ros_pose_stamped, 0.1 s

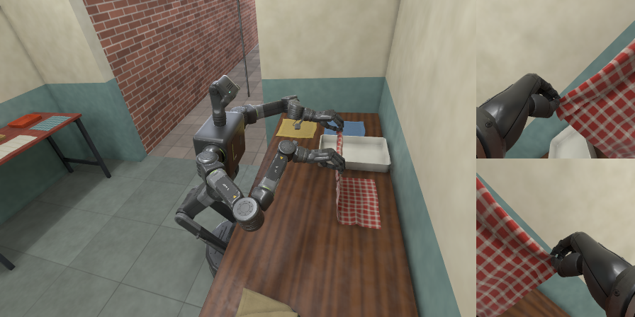R 569 -142 302, 66 -8 -75, 75 18 64, 0, tips 18 50 119, 23 62 126, 4 56 124, -12 53 122, -28 56 109. L 563 134 321, 65 8 -75, -75 17 -63, 0, tips 15 -50 120, 19 -59 126, 3 -54 123, -13 -51 122, -28 -53 109. Base. Camera 525 -1006 986, -33 75 -58, 94 31 -13
right_pose: {position: {x: 0.5688, y: -0.1417, z: 0.3015}, orientation: {x: 0.610, y: 0.709, z: 0.195, w: 0.295}}
right_gripper: {position: 0.0000}
right_thumb: {thumb_x: 0.0178, thumb_y: 0.0503, thumb_z: 0.1195}
right_index: {index_x: 0.0227, index_y: 0.0617, index_z: 0.1257}
right_middle: {middle_x: 0.0039, middle_y: 0.0565, middle_z: 0.1244}
right_ring: {ring_x: -0.0123, ring_y: 0.0533, ring_z: 0.1220}
right_little: {little_x: -0.0279, little_y: 0.0557, little_z: 0.1095}
left_pose: {position: {x: 0.5630, y: 0.1336, z: 0.3215}, orientation: {x: -0.614, y: 0.707, z: -0.196, w: 0.292}}
left_gripper: {position: 0.0000}
left_thumb: {thumb_x: 0.0147, thumb_y: -0.0502, thumb_z: 0.1202}
left_index: {index_x: 0.0190, index_y: -0.0593, index_z: 0.1261}
left_middle: {middle_x: 0.0030, middle_y: -0.0537, middle_z: 0.1234}
left_ring: {ring_x: -0.0125, ring_y: -0.0507, ring_z: 0.1216}
left_little: {little_x: -0.0277, little_y: -0.0528, little_z: 0.1092}
base: {forward: 0.0000, left: 0.0000, turn_left: 0.000}

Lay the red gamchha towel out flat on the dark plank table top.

right_pose: {position: {x: 0.5522, y: -0.1417, z: 0.2941}, orientation: {x: 0.614, y: 0.714, z: 0.184, w: 0.282}}
right_thumb: {thumb_x: 0.0194, thumb_y: 0.0687, thumb_z: 0.1090}
right_index: {index_x: 0.0199, index_y: 0.0419, index_z: 0.1174}
right_middle: {middle_x: 0.0045, middle_y: 0.0486, middle_z: 0.1204}
right_little: {little_x: -0.0279, little_y: 0.0556, little_z: 0.1095}
left_pose: {position: {x: 0.5464, y: 0.1337, z: 0.3131}, orientation: {x: -0.616, y: 0.713, z: -0.181, w: 0.282}}
left_thumb: {thumb_x: 0.0195, thumb_y: -0.0706, thumb_z: 0.1077}
left_index: {index_x: 0.0199, index_y: -0.0382, index_z: 0.1173}
left_middle: {middle_x: 0.0045, middle_y: -0.0477, middle_z: 0.1207}
left_ring: {ring_x: -0.0126, ring_y: -0.0506, ring_z: 0.1216}
left_little: {little_x: -0.0276, little_y: -0.0528, little_z: 0.1092}
base: {forward: -0.0001, left: 0.0000, turn_left: 0.000}
